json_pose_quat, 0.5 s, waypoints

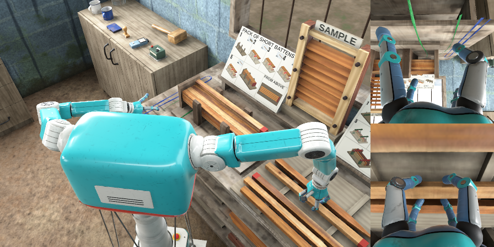R 125 -687 846, 0 1 -100, 100 3 1, 57, tips 0 -36 123, 35 0 123, 0 35 123, -35 0 123. L 496 95 933, 56 -53 -64, 16 82 -54, 100, tips 0 57 123, 90 0 114, 0 -57 123, -90 0 114. Base. Camera -686 -356 2093, 69 16 -71, 16 -98 -6
{"right": {"position": [0.125, -0.687, 0.846], "rotation": [0.001, -0.698, -0.716, -0.004], "gripper": 0.057, "thumb": [0.000, -0.036, 0.123], "index": [0.035, 0.000, 0.123], "middle": [0.000, 0.035, 0.123], "ring": [-0.035, 0.000, 0.123]}, "left": {"position": [0.496, 0.095, 0.933], "rotation": [0.306, -0.010, 0.905, -0.297], "gripper": 0.100, "thumb": [0.000, 0.057, 0.123], "index": [0.090, 0.000, 0.114], "middle": [0.000, -0.057, 0.123], "ring": [-0.090, 0.000, 0.114]}, "base": [0.000, 0.000, 0.000]}

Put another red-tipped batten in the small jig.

{"right": {"rotation": [0.001, -0.697, -0.717, -0.004], "gripper": 0.030, "thumb": [0.000, -0.028, 0.122], "index": [0.027, 0.000, 0.123], "middle": [0.000, 0.026, 0.122], "ring": [-0.027, 0.000, 0.122]}, "left": {"thumb": [0.000, 0.056, 0.123], "index": [0.094, 0.000, 0.110], "middle": [0.000, -0.056, 0.123], "ring": [-0.093, 0.000, 0.111]}}
